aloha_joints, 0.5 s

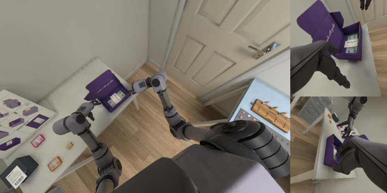R joints 5 -4 118 44 -94 -76, 462 -107 924, 36 20 -91, 7 97 24, 29, tips 15 25 125, 22 69 125, 5 69 125, -11 40 66, -27 38 60. L joints 8 1 115 24 -93 -32, 480 206 914, 0 0 -100, -77 64 0, 96, tips 15 12 123, 26 -106 124, 5 -106 125, -11 -40 66, -27 -37 59. Torso joints 578. Base. Camera 205 -27 1583, 27 -16 -95, -52 -86 0
[0.147, 0.021, 2.005, 0.420, -1.617, -0.558, 1.00, 0.015, 0.012, 0.123, 0.026, -0.106, 0.124, 0.005, -0.106, 0.125, -0.011, -0.040, 0.066, -0.027, -0.037, 0.059, 0.085, -0.073, 2.055, 0.771, -1.637, -1.327, 0.30, 0.015, 0.025, 0.125, 0.022, 0.069, 0.125, 0.005, 0.069, 0.125, -0.011, 0.040, 0.066, -0.027, 0.038, 0.060, 0.578, 0.000, 0.000, 0.000]

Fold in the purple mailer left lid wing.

[0.147, 0.021, 2.005, 0.417, -1.620, -0.559, 1.00, 0.016, 0.012, 0.123, 0.026, -0.106, 0.124, 0.005, -0.106, 0.126, -0.011, -0.040, 0.066, -0.027, -0.037, 0.060, 0.083, -0.074, 2.057, 0.773, -1.635, -1.327, 0.31, 0.015, 0.024, 0.124, 0.022, 0.069, 0.125, 0.005, 0.069, 0.125, -0.011, 0.040, 0.066, -0.027, 0.038, 0.060, 0.578, 0.045, -0.049, 0.199]
